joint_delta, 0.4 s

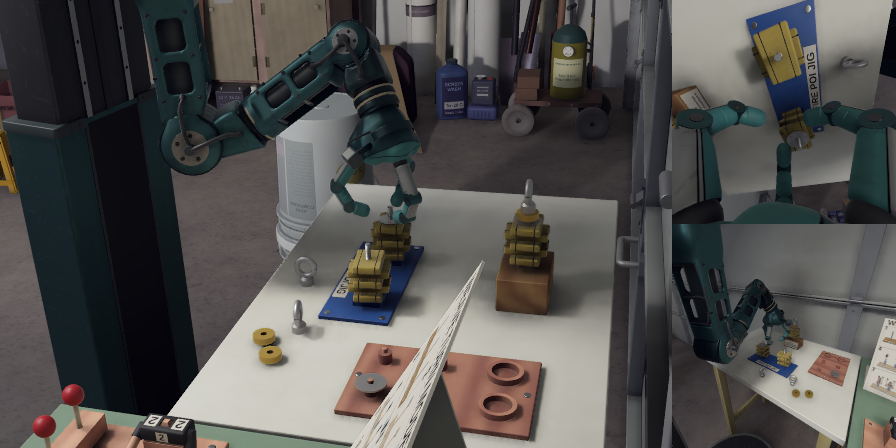R joints -31 -5 130 -35 -100 -132, 348 89 109, 0 1 -100, -86 50 0, 47, tips 0 -31 137, 28 16 136, -27 16 136. Torso joints 729. Base. Camera 904 -974 647, -47 78 -42, 87 50 -5

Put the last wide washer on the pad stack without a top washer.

R729527460552563419499t500500500i500500500m500500500 B500500500
